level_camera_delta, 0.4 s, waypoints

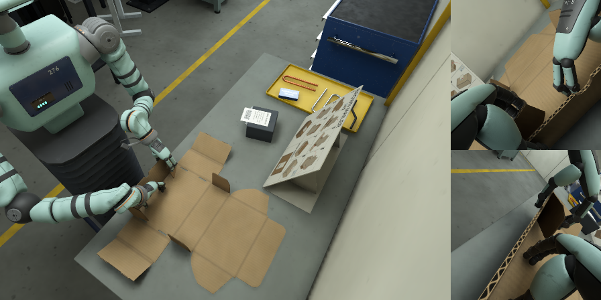R -255 939 457, 0 100 0, 54 0 84, 66, tips 13 1 105, 18 80 106, 4 79 105. L -212 894 565, 8 100 -5, -85 10 52, 37, tips 12 -11 105, 18 -67 106, 3 -56 106. Base. Camera 1773, 0 81 58, 100 -1 0

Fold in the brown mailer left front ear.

R499508498500500501503t500498500i500500500m500501501 L493501498500500500487t501491499i499506499m500502499 B500500500
